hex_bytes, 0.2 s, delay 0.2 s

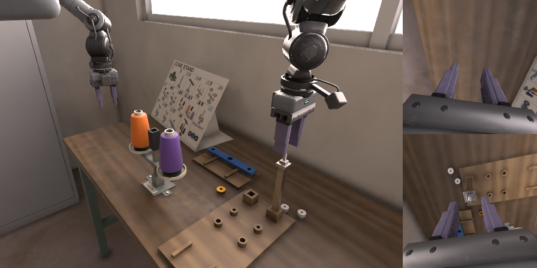R 196 290 516, 0 100 0, -74 0 -67, 42. L -359 357 951, 0 100 0, 87 0 50, 42. Base. Camera 528, 0 46 89, 100 -1 0

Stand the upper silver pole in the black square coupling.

8027FC9138008008008CA8008008008008008008CD800800800
